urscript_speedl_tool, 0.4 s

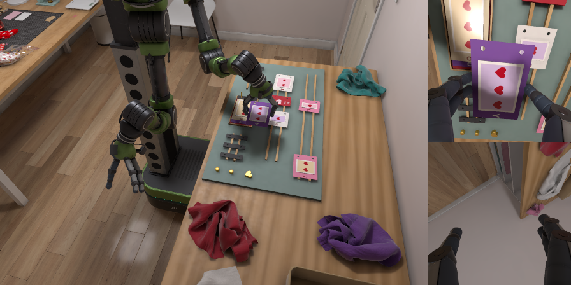R -322 825 566, -3 65 -76, 83 -41 -39, 126, tips 0 -75 146, 12 74 147, -12 74 147. L 154 881 956, 1 100 -1, 97 -1 -24, 86, tips 0 50 146, 12 -52 146, -12 -52 146. Base. Camera 985, -3 74 67, 100 4 0

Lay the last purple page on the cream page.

speedl(in_tool([0.000, 0.000, 0.000, 0.00, 0.00, 0.00]), a=5) # right
rq_move(0) # right
set_thumb([0.000, 0.000, 0.000]) # right
set_index([0.000, 0.000, 0.000]) # right
set_middle([0.000, 0.000, 0.000]) # right
speedl(in_tool([0.147, -0.121, 0.021, 0.01, -0.01, 0.00]), a=5) # left
rq_move(112) # left
set_thumb([0.000, 0.000, 0.000]) # left
set_index([0.000, 0.000, 0.000]) # left
set_middle([0.000, 0.000, 0.000]) # left
set_base([0.000, 0.000, 0.000])
